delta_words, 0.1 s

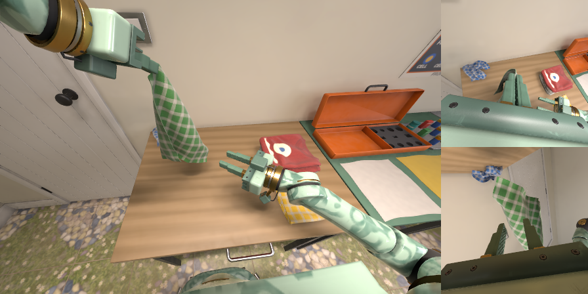R 20 350 266, -85 11 51, -51 -2 -86, 33. L -139 108 311, 28 61 74, 93 0 -36, 2. Base. Head -8 48. Camera 1347, 0 74 67, 100 0 0

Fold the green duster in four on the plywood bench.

R left 14 near 6 tipaway 2 ccw 1 tipleft 3 L right 0 close 2
